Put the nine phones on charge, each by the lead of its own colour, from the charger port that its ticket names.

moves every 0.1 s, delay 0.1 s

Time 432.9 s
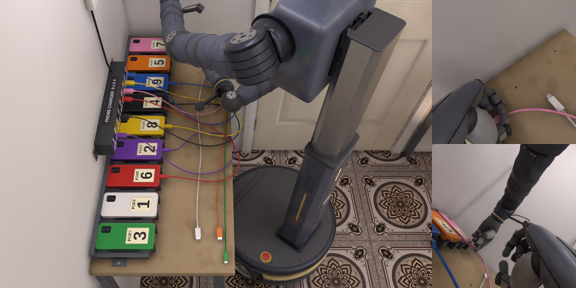C556 R490768514475558577466420549000t517536606i518558608m507543574r490540566l479539560e578750508 L466783555505593463505463407000t518458607i519447608m507455563r490457556l478458551e475710474

L492501498e495496499
L494501498e494495499
L498501499e496496500
L500500499e497498500
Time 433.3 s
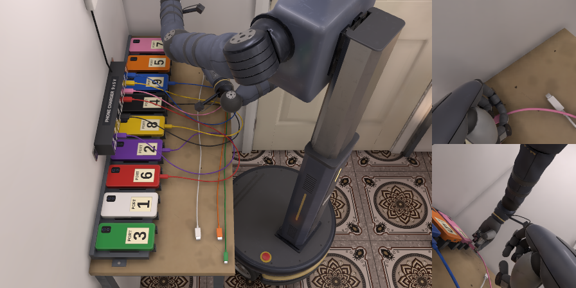C556 R489768515475558577466420549000t517536606i518558608m507543574r490540566l479539560e577750508 L467783555504593463505463407000t518458607i519447608m507455563r490457556l478458551e474709474

R500500501 L501500500e498497501
L502500500t505472475i507526476e498498501
L502500500e499499501
Lt504475479i506524480m500499499l500499499
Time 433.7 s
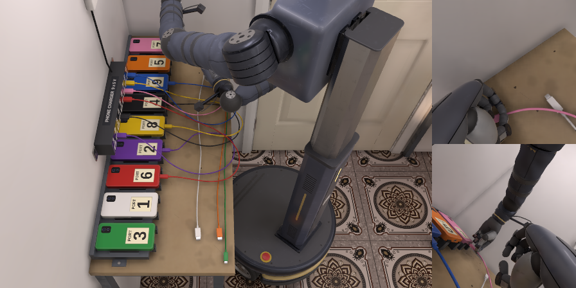C556 R489768515475558577465420549000t517536606i518558608m507543574r490540566l479539560e578750508 L467783555504593463506463407000t518458607i519447608m507455563r490457556l478458551e473708474

Lt504479483i505521484m500499498r500499498l500499498
Lt503482487i504517488
Lt502485490i503514490
L500500499500499500500m500500501l500500501
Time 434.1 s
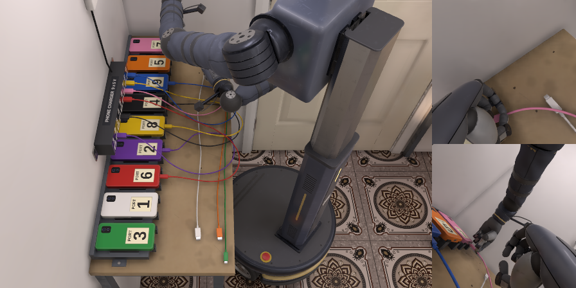C556 R489768515475558577465420549000t517536606i518558608m507543574r490540566l479539560e578750508 L468783555504593463506463407000t518458607i519447608m507454561r490456554l478457550e473708474

L500500499500497500500r500500501
L500500498500496500500e495497499
L500500498500497500500e494495499
L499500499500498500500
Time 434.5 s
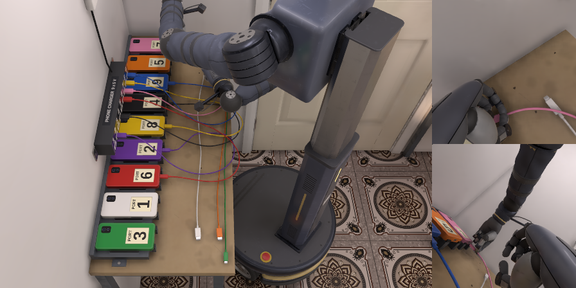C556 R489768515475558577465420549000t517536606i518558608m507543574r490540566l479539560e578750508 L468783554506593463509463408000t518458607i519447609m507454562r490456555l477457550e472708474

Lr500501500l501501500
hold
hold
hold
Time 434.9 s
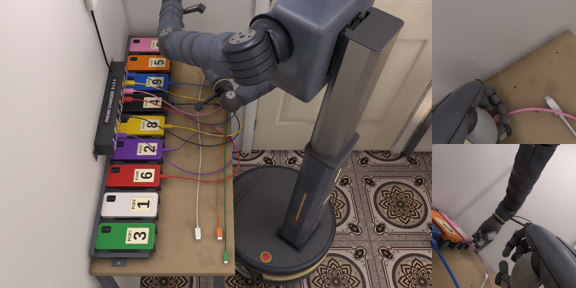C556 R489768515475558577465420549000t517536606i518558608m507543574r490540566l479539560e578750508 L467783554506593463511463408000t518458607i519447609m507454562r490457555l478458550e471707473

hold
L499500500
L497499500
L496499500
L495500499
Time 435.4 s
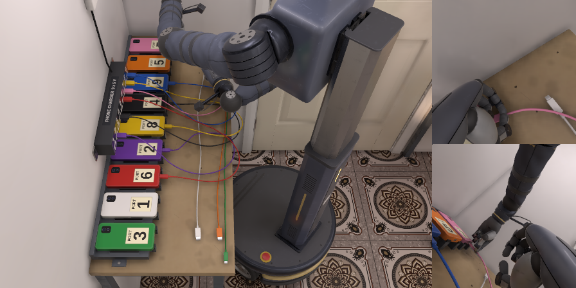C556 R489768515475558577465420549000t517536606i518558608m507543574r490540566l479539560e578750508 L467783554507593463510463408000t518458607i519447609m507454562r490457555l478458550e472707474

L495500499t503482487i504517488
Lt503479484i504519485
Lt504477482i505521483
R499500499 L495500499t505475479i506523480
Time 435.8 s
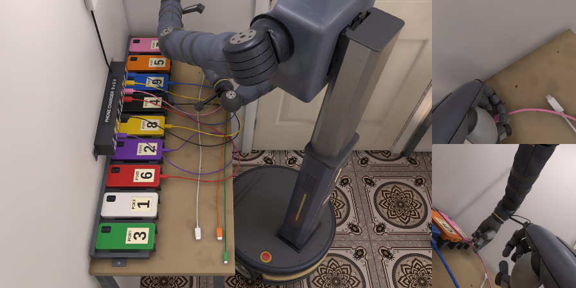C556 R489768515475558577466420549000t517536606i518558608m507543574r490540566l479539560e578750508 L467783554507593463510463408000t518458607i519447608m507454562r490457555l478458550e472707474

Lt505473476i506525477
Lt506472475i507526476
R499501500 Lt505472475
hold
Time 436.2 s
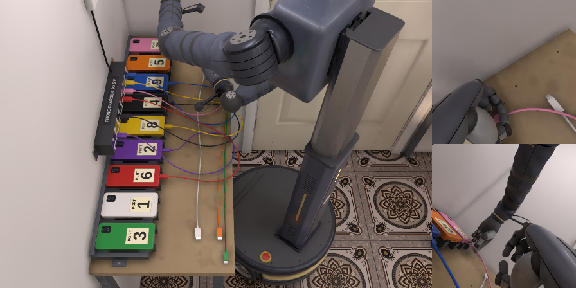C556 R489768515475558577466420549000t517536606i518558608m507543574r490540566l479539560e578750508 L467783554506593463510463408000t518458607i519447608m507454562r490457555l478458550e471707473

hold
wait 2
L496500500
hold
hold
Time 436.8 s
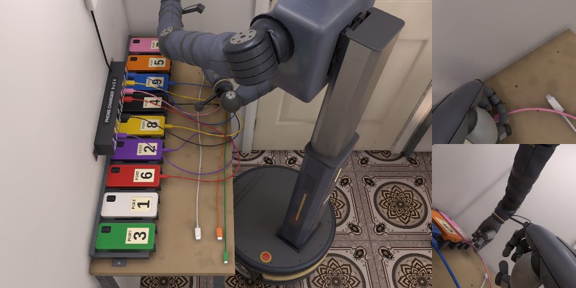C556 R489768515475558577466420549000t517536606i518558608m507543574r490540566l479539560e577750508 L467783554506593463510463408000t518458607i519447608m507454562r490457555l478458550e472707474

hold
hold
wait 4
L495500499
L494500499
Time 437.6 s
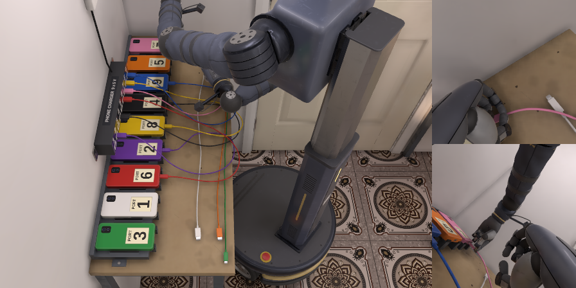C556 R489768515475558577466420549000t517536606i518558608m507543574r490540566l479539560e577750508 L467783554506593463510463408000t518458607i519447608m507454562r490457555l478458550e472707474

L493501499
L491501499
L489501499
L488500499
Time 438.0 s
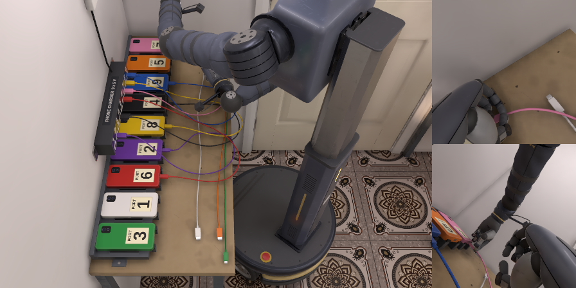C556 R489768515475558577466420549000t517536606i518558608m507543574r490540566l479539560e578750508 L466783554507593463510463408000t518458607i519447608m507454562r490457555l478458550e472707474

L487500498
L487501497
hold
hold
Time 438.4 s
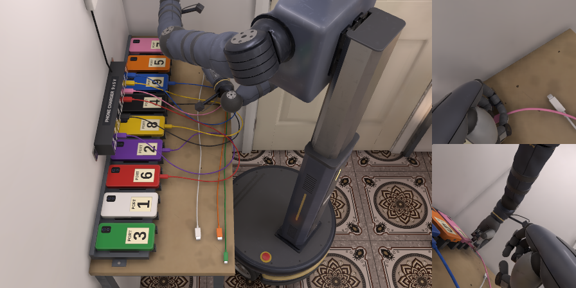C556 R490768515475558577466420549000t517536606i518558608m507543574r490540566l479539560e578750508 L466783554507593463510463408000t518458607i519447608m507454562r490457555l478458550e472707474

hold
L487501498501499501500
L486501498502499501500
L485501497503499500500
L485501497503499500500
